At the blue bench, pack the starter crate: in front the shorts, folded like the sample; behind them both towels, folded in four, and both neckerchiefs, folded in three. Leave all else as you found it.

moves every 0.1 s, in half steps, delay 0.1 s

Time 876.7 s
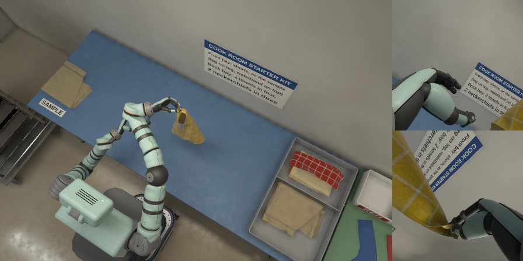C570 R475775374590496456544498590000t513541603i520545606m504535603e452784305 L415841386599508507506517402049t512492604i517430605m503430605e329897336

hold
hold
hold
hold
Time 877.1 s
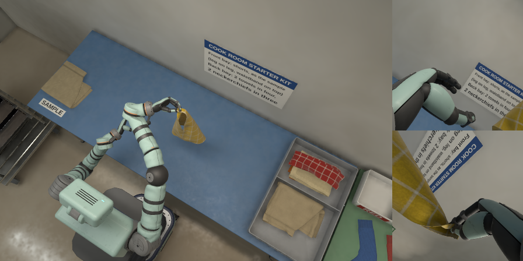C570 R475775374590496456544498590000t513541603i520545606m504535603e452784305 L415841386599508507506517402049t512492604i517430605m503430605e329897336

hold
hold
hold
hold
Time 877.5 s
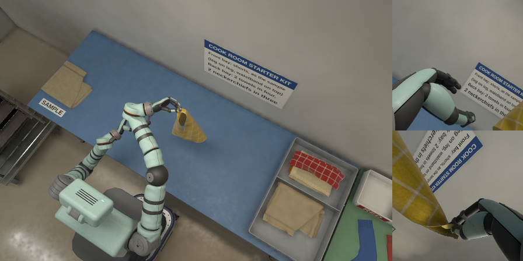C570 R475775374590496456544498590000t513541603i520545606m504535603e452784305 L415841386599508507506517402049t512492604i517430605m503430605e329897336

hold
hold
hold
hold
hold
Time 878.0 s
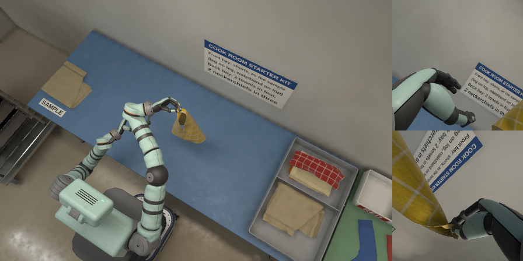C570 R475775374590496456544498590000t513541603i520545606m504535603e452784305 L415841386599508507506517402049t512492604i517430605m503430605e329897336

hold
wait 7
L514496490498504500500
L529494482496506499500
L543492472492510497500
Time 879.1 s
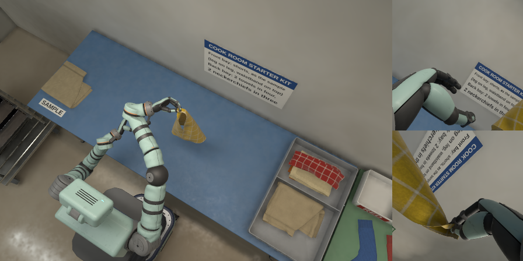C570 R475775374590496456544498590000t513541603i520545606m504535603e452784305 L416841385599508506505517402049t512492604i517430605m503430605e330897336

L554490466490512496500
L558490465490512496500
L558490463492514497500
R501498496 L557492462492514497500e540492504
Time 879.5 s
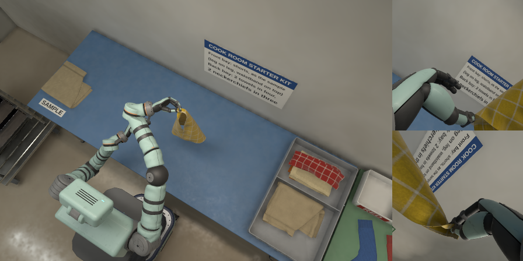C570 R475775374590496456544498590000t513541603i520545606m504535603e452784305 L428840379600506498497510401049t512492604i517430605m503430605e340897336

L556490464490514496500e530486515
L558490465490514496500e525482524
L554492466490514496500e520480525
L543492472492510497500e514480526
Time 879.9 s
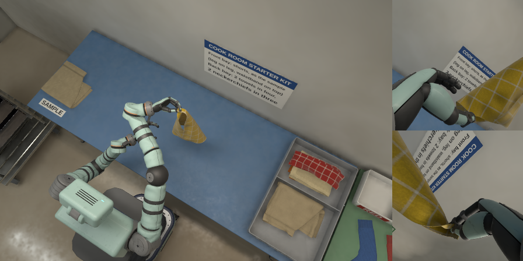C570 R475775374590496456544498590000t513541603i520545606m504535603e452784305 L441838371599503487487504401049t512492604i517430605m503430605e347894339

L532494479496508497500e511486518
L516496486e509494507
Le504498503
L498496498500500500500
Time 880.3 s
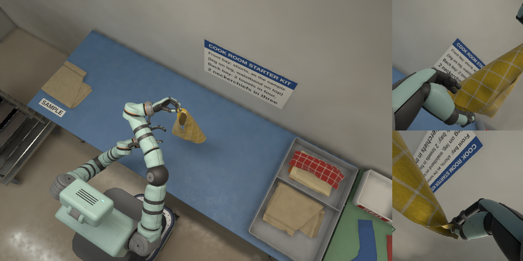C570 R475775374590496456544498590000t513541603i520545606m504535603e452784305 L448838367598500481481500402049t512492604i517430605m503430605e350892342

hold
hold
hold
L510484489500494500500e518492503
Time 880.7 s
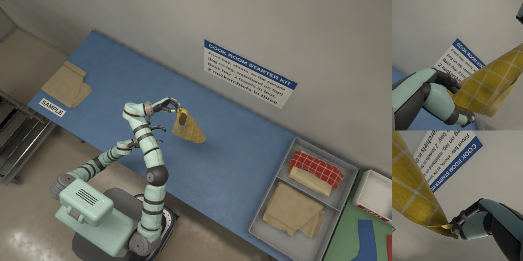C570 R475775374590496456544498590000t513541603i520545606m504535603e452784305 L448838367598500481481500402049t512492604i517430605m503430605e350892342

L523472479500488500500e538484504
L541466474500480500500e558476505
L557462474500474500500e576466504
L570466483500472500500e583460497
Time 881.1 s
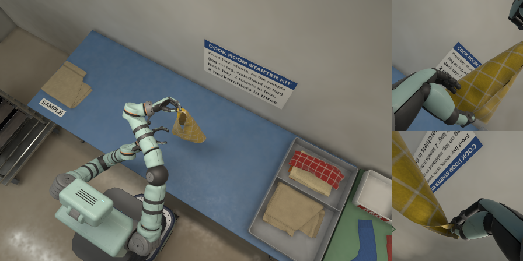C570 R475775374590496456544498590000t513541603i520545606m504535603e452784305 L454832363600500492492500400049t512492604i517430605m503430605e358889343

L574474491500474500500e583462485
L570484503500480500500e569464488
L559492511500486500500e545460509
L533494509500492500500e522470516
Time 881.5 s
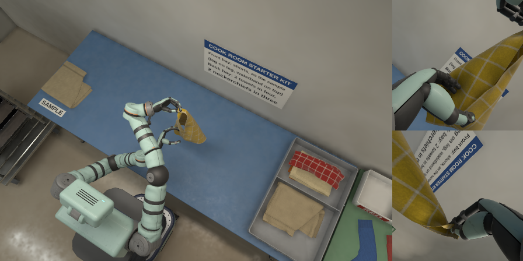C570 R475775374590497456544498590000t513541603i520545606m504535603e452784305 L470828364600500509509500400049t512492604i517430605m503430605e375880341

hold
hold
hold
hold
